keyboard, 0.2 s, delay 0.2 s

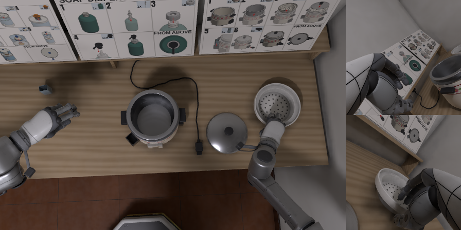R 374 1169 209, 19 94 30, 48 -35 80, 30, tips 15 28 134, 25 74 135, 7 74 135, -11 44 71. L -318 945 191, 40 82 41, -61 57 -55, 30, tips 15 -28 134, 25 -74 135, 7 -74 135, -11 -44 71. Base. Camera 2018, 0 98 21, 100 0 0

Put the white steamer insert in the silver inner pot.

R> x9 thumb 1 4 0 index 0 -4 0 middle 0 -4 0
